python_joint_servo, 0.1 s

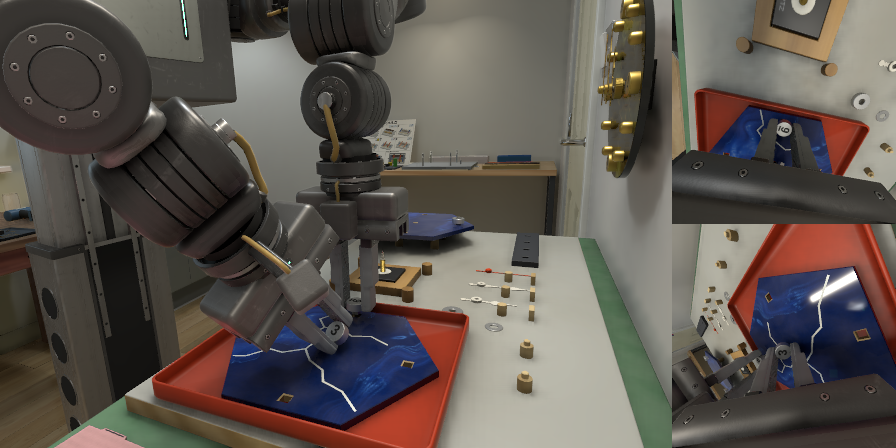R joints 79 33 -117 97 -21 1 -23, 516 -92 50, 10 62 -78, -11 -77 -63, 19. L joints 85 -6 -113 75 -67 1 93, 498 -19 51, 0 0 -100, 98 19 0, 19. Torso joints 838. Base. Camera 737 -382 234, -57 79 -22, 82 57 -5
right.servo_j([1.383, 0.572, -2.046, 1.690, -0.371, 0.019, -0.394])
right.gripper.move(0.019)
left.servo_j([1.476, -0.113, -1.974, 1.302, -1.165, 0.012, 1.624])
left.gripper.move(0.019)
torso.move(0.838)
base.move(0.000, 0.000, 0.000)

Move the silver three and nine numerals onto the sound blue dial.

right.servo_j([1.360, 0.554, -2.055, 1.656, -0.368, 0.020, -0.403])
right.gripper.move(0.000)
left.servo_j([1.498, -0.108, -1.959, 1.315, -1.182, 0.028, 1.629])
left.gripper.move(0.000)
torso.move(0.837)
